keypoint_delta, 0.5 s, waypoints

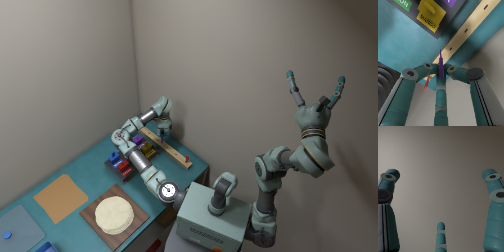R 399 551 637, 16 -18 97, 90 44 -6, 142, tips 0 -82 147, 71 41 147, -71 41 147. L -58 1321 1047, -1 100 -2, -43 1 90, 3, tips 0 11 145, 8 -5 146, -7 -3 145. Base. Camera 1533, 5 76 64, 100 -7 0

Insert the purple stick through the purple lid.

R501500500i500500500m500500500 L389496533489499483502500508t500490494i487511491m512506492 B500500500
